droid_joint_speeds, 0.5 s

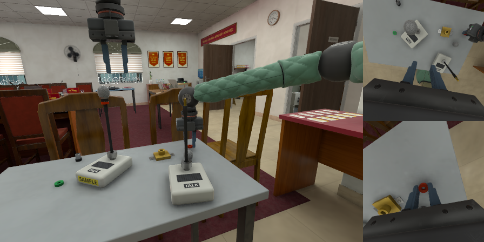R joints 99 19 -108 80 100 -77 -111, 881 19 26, 0 0 -100, -17 -98 0, 23. L joints 129 49 -112 102 115 -93 49, 740 278 343, 0 0 -100, 0 -100 0, 34. Torso joints 496. Camera 205 247 316, 93 -27 -25, -28 -96 -3

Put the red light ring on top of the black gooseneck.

[0.20, 0.04, 0.07, 0.21, 0.12, -0.13, 0.15, 0.90, 0.00, 0.00, 0.00, 0.00, 0.00, 0.00, 0.00, 0.69, 0.001]
